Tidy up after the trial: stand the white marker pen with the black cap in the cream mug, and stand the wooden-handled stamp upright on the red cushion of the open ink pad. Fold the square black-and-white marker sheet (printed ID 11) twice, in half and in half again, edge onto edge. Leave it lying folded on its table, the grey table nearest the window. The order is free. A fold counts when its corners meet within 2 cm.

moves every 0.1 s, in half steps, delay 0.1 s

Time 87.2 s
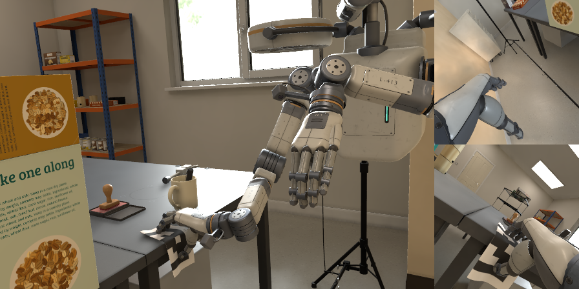C509 R462595481442573535438432538071t515504624i521590626m504590626r487590622l473589609e531556514 L535544414501600501553499585096t515512623i521394624m504394625r487393622l472396602e614513425

hold
R500500500500500500500
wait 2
R500498500t500503500i500497500m500497500r500497500l499500500
R502496499t500504500i500499500m500499500r500495500l500498500
R504496498t500508500i500497500m501498499r500495500l500498500
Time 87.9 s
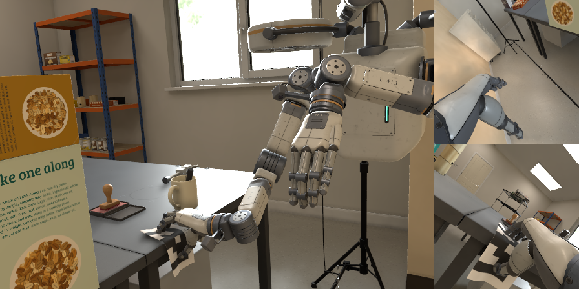C509 R462595481442573535438432538067t515506624i521588626m504588626r488588622l473587610e531556514 L535544414501600501553499585096t515512623i521394624m504394625r487393622l472396602e614513425

R504496498t501513500i499494500m501496499r500496500l500498499
R504496498r500497500l499500499
R504496498t500510499i500493500m500495500r500495500l499498499
R504496498t500508499i500493500m500494500r500493500l499495499
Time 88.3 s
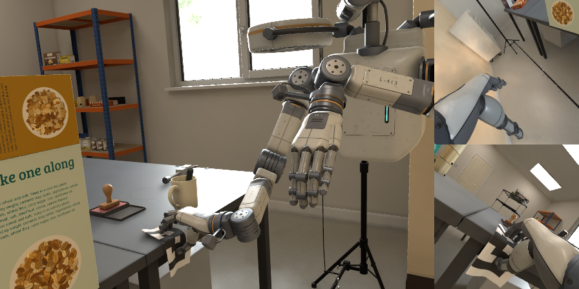C509 R462594480442573535438432538050t516518624i521582626m504584625r488583622l473584609e531557514 L535544414501600501553499585096t515512623i521394624m504394625r487393622l472396602e614513425

R505494497t500507499i500493499m500493500r500493500l500494500
R506492495t500507499i500493499m500493500r500494500l500494500
R506492495t500507499i500494499m500494500r500495500l500495500
R507490496t500507499i500495500m500495500r500495500l500495500
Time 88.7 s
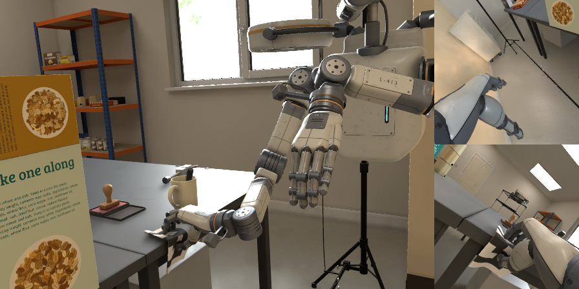C509 R464593479442573535438432538035t515525623i521574625m504576625r488575622l472576609e531557514 L535544414501600501553499585096t515512623i521394624m504394625r487393622l472396602e614513425

R507490496t500506499i500495500m500496500r500495500l500496500
R507490496t500506499i500495500m500496500r500495500l500496500
R509490495t500505499i500495499m500496499r500496500l500496500
R509490495t500505499i500496499m500496499r500496500l500496500
